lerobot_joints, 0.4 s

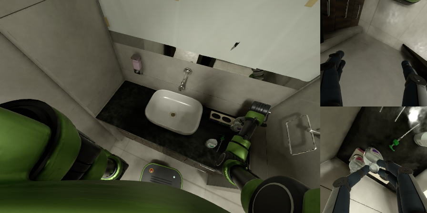R joints 24 18 88 -21 -71 -147, 573 -479 194, 0 0 -100, -56 83 0, 14, tips 0 -16 144, 12 15 146, -12 14 146. L joints 73 -3 103 -35 -106 -66, 134 593 122, 7 19 -98, -98 -19 -10, 126, tips 0 75 145, 12 -74 147, -12 -74 146. Torso joints 814. Base. Camera 100 16 955, 51 13 -85, 24 -97 0
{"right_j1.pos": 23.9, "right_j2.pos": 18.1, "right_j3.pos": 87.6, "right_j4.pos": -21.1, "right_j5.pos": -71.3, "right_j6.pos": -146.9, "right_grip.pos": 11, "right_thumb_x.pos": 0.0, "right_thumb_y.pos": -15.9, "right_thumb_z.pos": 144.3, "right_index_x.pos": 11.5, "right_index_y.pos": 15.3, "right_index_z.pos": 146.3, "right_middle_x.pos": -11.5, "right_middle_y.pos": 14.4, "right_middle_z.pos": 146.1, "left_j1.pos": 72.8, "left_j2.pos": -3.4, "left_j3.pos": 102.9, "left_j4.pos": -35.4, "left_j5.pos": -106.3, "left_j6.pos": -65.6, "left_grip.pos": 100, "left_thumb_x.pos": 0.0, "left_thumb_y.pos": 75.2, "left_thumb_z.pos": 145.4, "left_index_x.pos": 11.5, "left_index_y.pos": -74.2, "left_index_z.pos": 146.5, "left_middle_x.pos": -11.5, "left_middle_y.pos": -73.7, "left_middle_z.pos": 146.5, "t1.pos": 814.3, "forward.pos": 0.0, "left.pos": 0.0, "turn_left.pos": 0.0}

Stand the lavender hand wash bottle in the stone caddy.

{"right_j1.pos": 14.5, "right_j2.pos": 22.8, "right_j3.pos": 80.9, "right_j4.pos": -26.3, "right_j5.pos": -73.3, "right_j6.pos": -137.4, "right_grip.pos": 0, "right_thumb_x.pos": 0.0, "right_thumb_y.pos": -7.2, "right_thumb_z.pos": 141.2, "right_index_x.pos": 11.5, "right_index_y.pos": 7.6, "right_index_z.pos": 143.2, "right_middle_x.pos": -11.5, "right_middle_y.pos": 7.8, "right_middle_z.pos": 144.0, "left_j1.pos": 72.9, "left_j2.pos": -3.5, "left_j3.pos": 102.9, "left_j4.pos": -35.3, "left_j5.pos": -106.3, "left_j6.pos": -65.7, "left_grip.pos": 100, "left_thumb_x.pos": 0.0, "left_thumb_y.pos": 75.2, "left_thumb_z.pos": 145.4, "left_index_x.pos": 11.5, "left_index_y.pos": -74.5, "left_index_z.pos": 146.9, "left_middle_x.pos": -11.5, "left_middle_y.pos": -74.6, "left_middle_z.pos": 146.5, "t1.pos": 814.3, "forward.pos": 0.0, "left.pos": 0.1, "turn_left.pos": 0.0}
